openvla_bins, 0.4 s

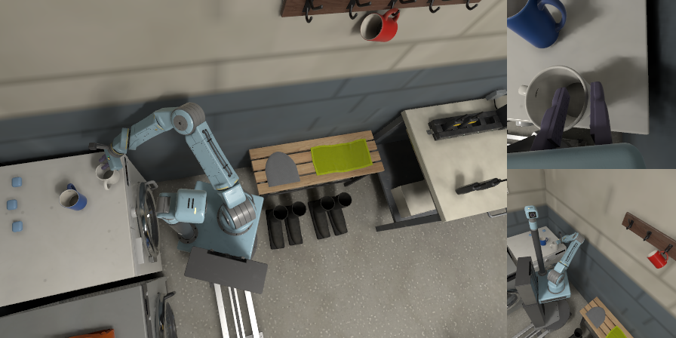R -665 -36 1328, -78 46 42, -40 -89 22, 26. Base. Camera 1446, 14 -29 -95

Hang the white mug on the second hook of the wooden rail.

122 133 136 128 128 128 93 128 128 128
